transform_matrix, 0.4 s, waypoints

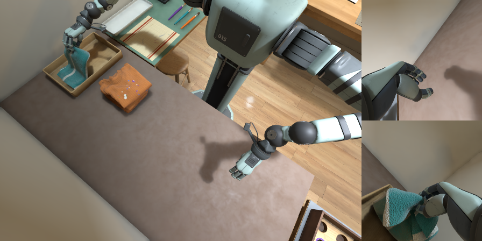R 456 -612 923, 56 4 -82, 82 4 57, 7, tips 9 32 103, 19 51 106, 4 53 106, -11 51 103. L 425 293 935, 9 0 -100, -100 3 -9, 27, tips 13 -20 104, 18 -59 105, 4 -60 105, -11 -60 103. Base. Camera 651 145 1616, -32 -18 -93, -63 78 7
right matrix: -0.054 0.824 0.564 0.456 0.998 0.036 0.044 -0.612 0.015 0.566 -0.824 0.923; gripper: 0.007; thumb: 0.009 0.032 0.103; index: 0.019 0.051 0.106; middle: 0.004 0.053 0.106; ring: -0.011 0.051 0.103
left matrix: -0.029 -0.996 0.089 0.425 -1.000 0.028 -0.002 0.293 -0.001 -0.089 -0.996 0.935; gripper: 0.027; thumb: 0.013 -0.020 0.104; index: 0.018 -0.059 0.105; middle: 0.004 -0.060 0.105; ring: -0.011 -0.060 0.103
base: 0.000 0.000 0.000

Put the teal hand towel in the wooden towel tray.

right matrix: -0.041 0.990 0.138 0.387 0.999 0.038 0.022 -0.622 0.017 0.139 -0.990 0.870; gripper: 0.000; thumb: 0.015 0.057 0.091; index: 0.017 0.035 0.099; middle: 0.004 0.044 0.102; ring: -0.010 0.045 0.101
left matrix: -0.028 -0.996 0.089 0.425 -1.000 0.028 -0.003 0.293 0.001 -0.089 -0.996 0.935; gripper: 0.028; thumb: 0.013 -0.019 0.104; index: 0.018 -0.060 0.105; ring: -0.011 -0.060 0.102
